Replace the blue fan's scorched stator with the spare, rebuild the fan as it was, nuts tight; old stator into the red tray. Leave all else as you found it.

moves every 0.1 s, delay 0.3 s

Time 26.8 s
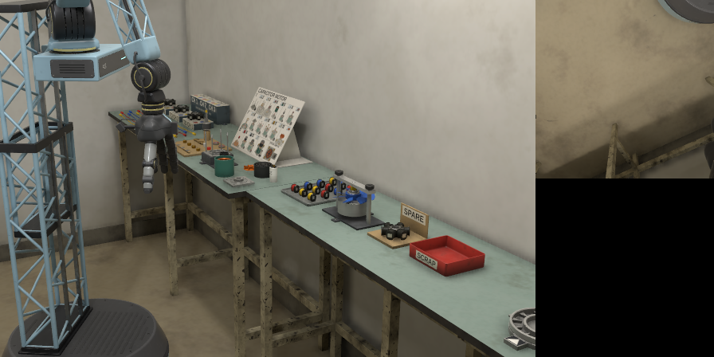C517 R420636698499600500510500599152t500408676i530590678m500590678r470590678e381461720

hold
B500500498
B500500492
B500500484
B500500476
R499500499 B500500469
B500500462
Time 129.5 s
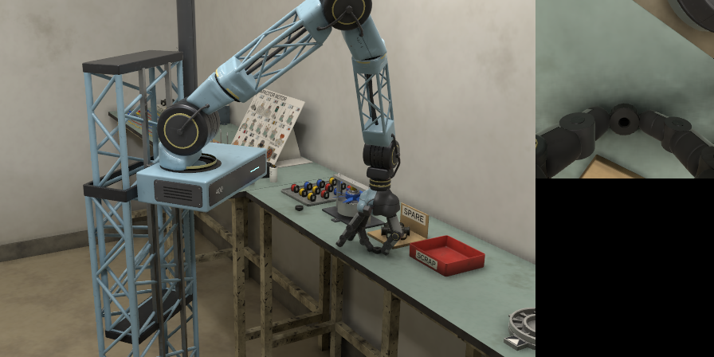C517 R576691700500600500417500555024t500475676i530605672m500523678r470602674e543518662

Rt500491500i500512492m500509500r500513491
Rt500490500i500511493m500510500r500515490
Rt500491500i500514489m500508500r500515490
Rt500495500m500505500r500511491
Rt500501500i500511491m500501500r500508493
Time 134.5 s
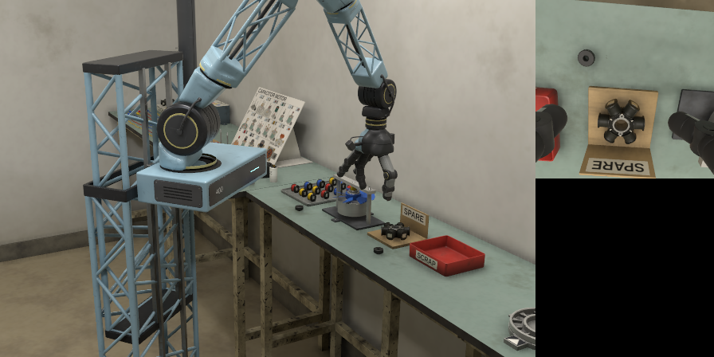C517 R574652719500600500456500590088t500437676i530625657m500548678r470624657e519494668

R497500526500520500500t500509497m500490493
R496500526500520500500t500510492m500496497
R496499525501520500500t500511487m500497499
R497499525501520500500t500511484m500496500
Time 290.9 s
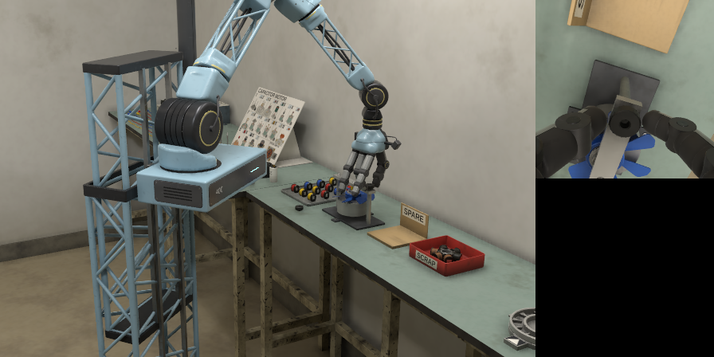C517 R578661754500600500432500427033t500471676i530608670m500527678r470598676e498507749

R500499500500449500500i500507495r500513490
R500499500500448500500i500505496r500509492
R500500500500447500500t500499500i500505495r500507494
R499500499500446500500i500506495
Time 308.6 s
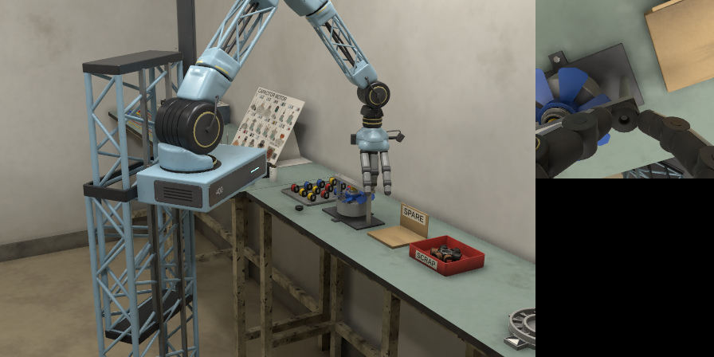C517 R578660754500600500505500400021t500477675i530608669m500521678r470609669e505502736

hold
Rm500493497r500501499
Rt500501500m500497499
Rt500499500m500501500r500499500
Rr500499501
Rt500499500m500501500
Rt500498500
Rt500497500m500502500
Rt500493500i500502498m500506500r500502498
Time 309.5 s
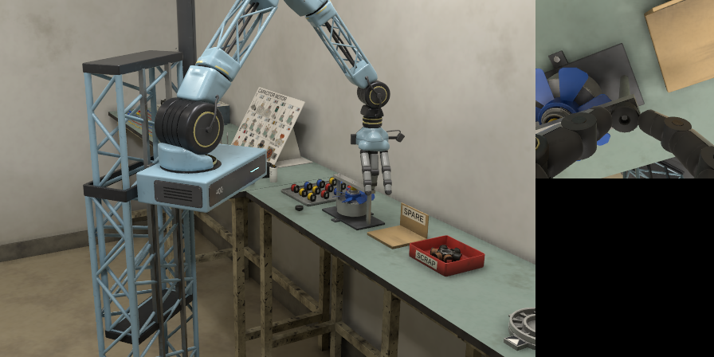C517 R578659754500600500506500400023t500476675i530614666m500523678r470613666e505502736

Ri500506495m500507500r500507495
Ri500508493m500505499r500509493
Ri500508494r500508494
Ri500506495r500506495
hold
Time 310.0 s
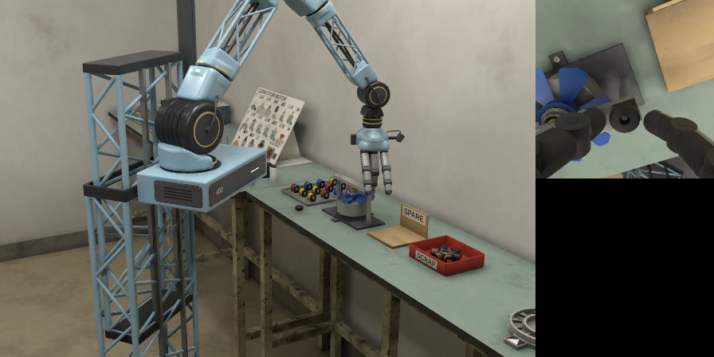C517 R578660754500600500506500400035t500470676i530617663m500528678r470616663e505502736

R499493500r500503498
R499483500500499500500i500504496
R496479502500493500500i500505496
R493483505500485500500
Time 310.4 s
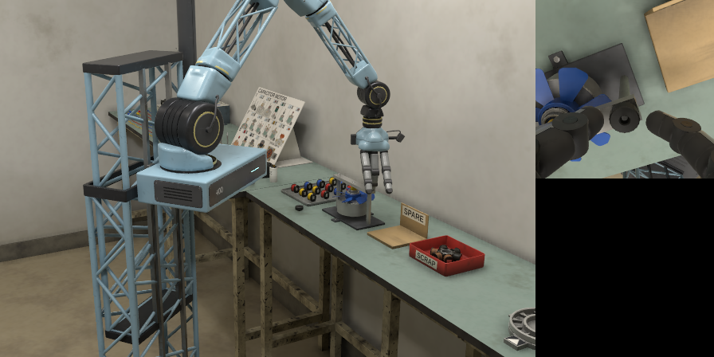C517 R578659754500600500506500400037t500469676i530621660m500529678r470623658e505502736

R487491509500473500500
R482496512500462500500i500501499
R478499515500453500500
R476500516500448500500
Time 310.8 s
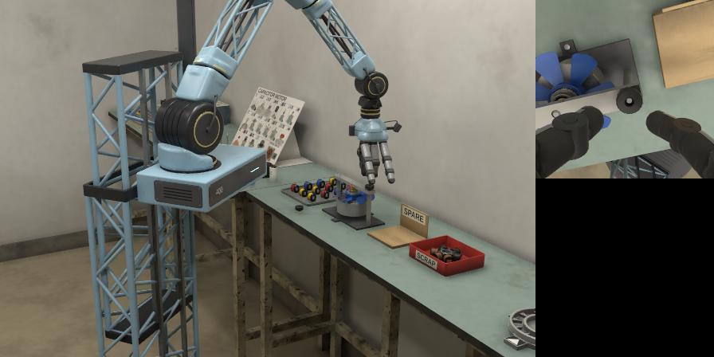C517 R576652756500600500521500402037t500469676i530624658m500530677r470625657e501498733

R475500517500446500500
R475499517500446500500
R475499517500446501500
R475500517500446501500
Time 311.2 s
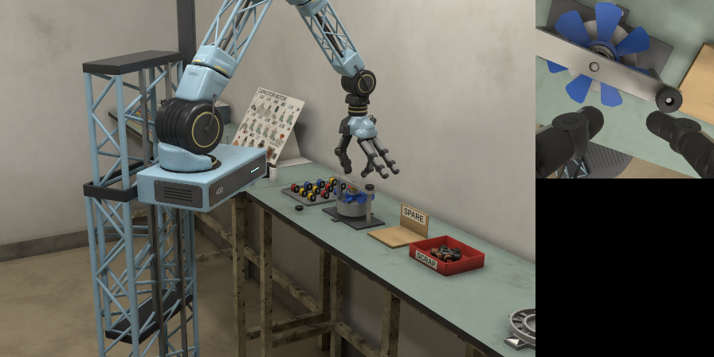C517 R566652762500600500580500440037t500469676i530625657m500530677r470625657e500495727

R476500517500445500500
R475500517500445500500
R475500517500446500500
R475500517500446500500
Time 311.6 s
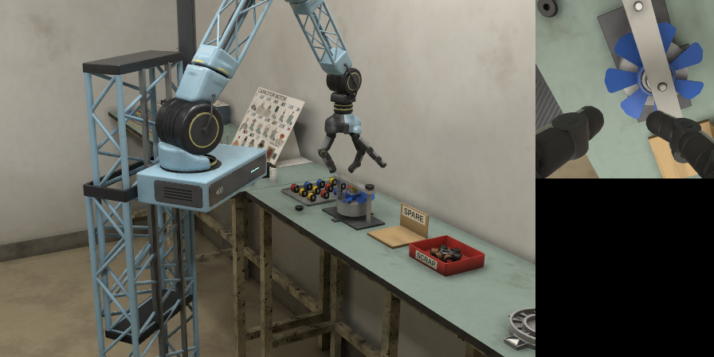C517 R556652770500600500599500516037t500469676i530625657m500530677r470625657e501493722

R475499517500446500500
R475499517500446501500
R475500517500446501500e506502497
R475501517500446500500e506503499
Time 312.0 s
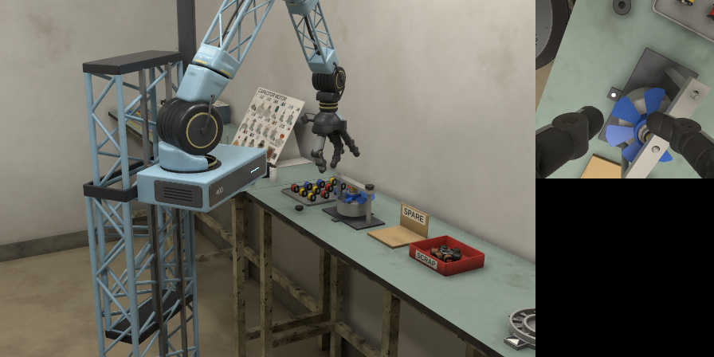C517 R545652777501600500556500583037t500469676i530625657m500530677r470625657e502492719

R474500517500446500500
R476500516500447500500
R479503514500453500500
R482507513500461500500
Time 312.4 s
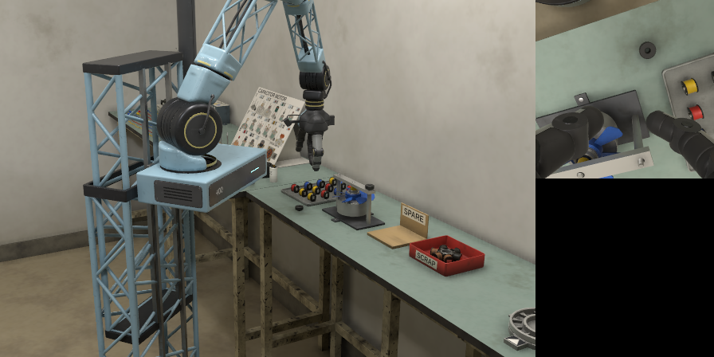C517 R535652785500600500478500598037t500469676i530625657m500530677r470625657e505493717

R487517509500472500500
R493531505500483500500
R496542503500492500500
R498548501
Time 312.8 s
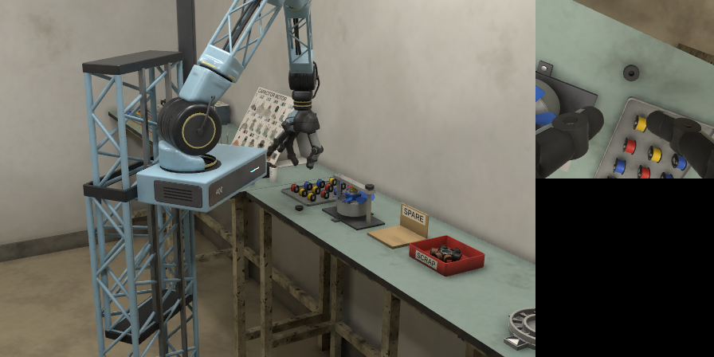C517 R526654791500600500423500564037t500469676i530625657m500530677r470625657e510496717

R500542499
R500530499
R500516500
hold
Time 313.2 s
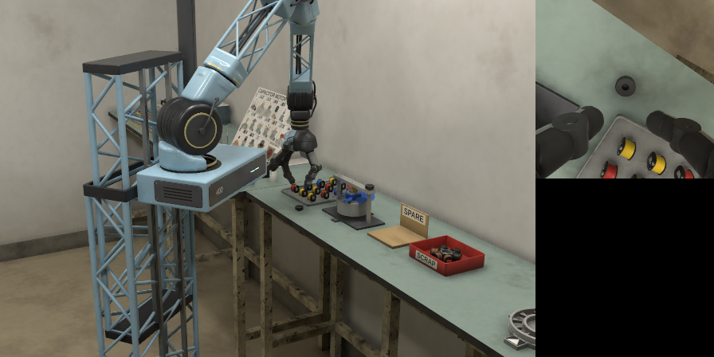C517 R525672792500600499417500555037t500469676i530625657m500530677r470625657e517505727

hold
hold
hold
hold
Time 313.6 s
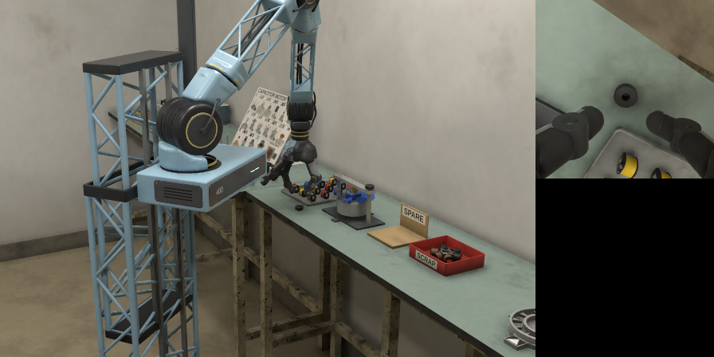C517 R525678792500600500417500556037t500469676i530625657m500530677r470625657e519510732

R499510499
R498520499
R498526500
R499526500
R499521500
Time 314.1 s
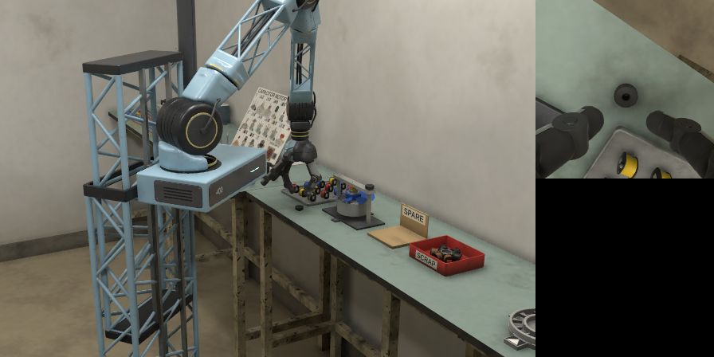C517 R525679792501600500417500556037t500469676i530625657m500530677r470625657e519510733

R500515500
R500508500
hold
Rm500499500
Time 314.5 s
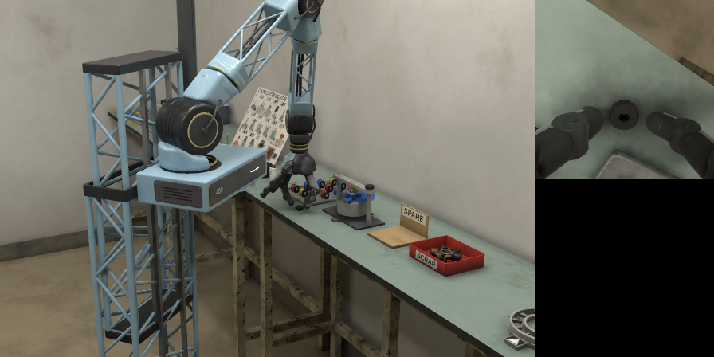C517 R524690792500600500417500556037t500469676i530625657m500530677r470625657e521517740

Rt500505499i500497502m500491498r500498502
Rt500511497i500493506m500483495r500494505
Rt500513496i500493506m500481494r500492507
Rt500512497i500492506m500486496r500492507
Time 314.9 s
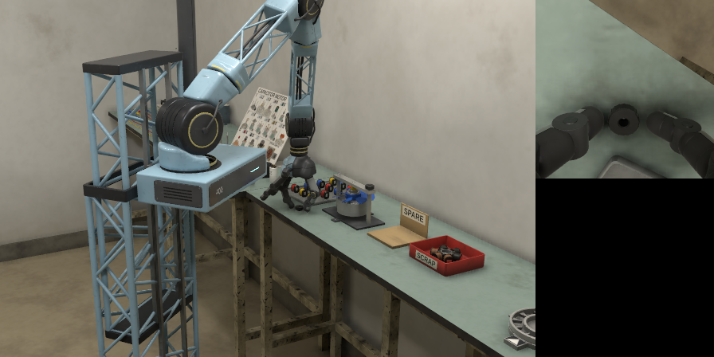C517 R524692792501600500417501556037t500469675i530624657m500530677r470625657e521518742

Ri500492506r500492506
R499498499i500492506r500492506
R499489499t500510498i500492505m500486496r500492505
R500478500i500492505r500493505
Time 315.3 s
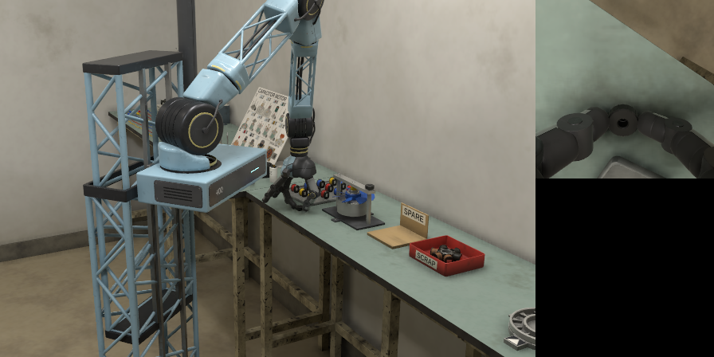C517 R524692792501600500417501556023t500475674i530616664m500521675r470617664e521518742

R501463500i500492505m500485495r500494504
R500452500t500511497i500492505m500484495r500495503
R500444500i500493504r500499500
R500442499i500496502r500499500
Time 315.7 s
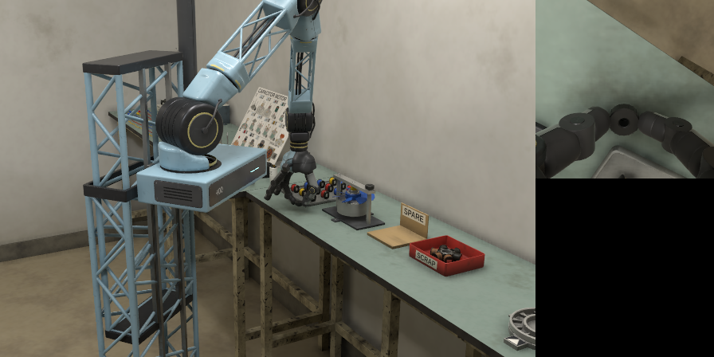C517 R524686792501600500417501556023t500475675i530606671m500521676r470608670e520515739

R502447499500498501500r500498501
R504456500500494501500i500499500m500483494r500495502
R509470501499485501500
R514483501499475500500i500498501r500496502
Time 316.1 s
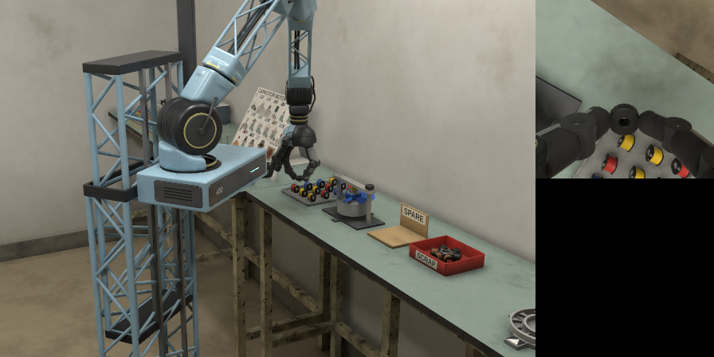C517 R524662792501600500417501555022t500476675i530599675m500521677r470604672e515502724

R521494501500465500500i500497501r500495502
R525499501500459500500e527515486
R527500502500457500500
R527500502500456500500
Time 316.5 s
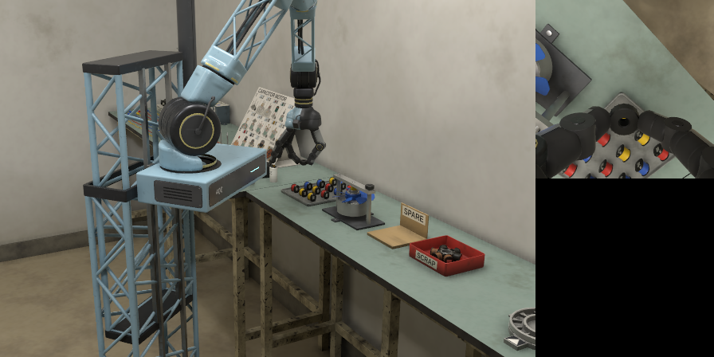C517 R529651792500600500405500530022t500476675i530598675m500521677r470599674e515498714

R526500501500456500500
R526501501500457499500
R525501502500458499500
R524500502500459499500
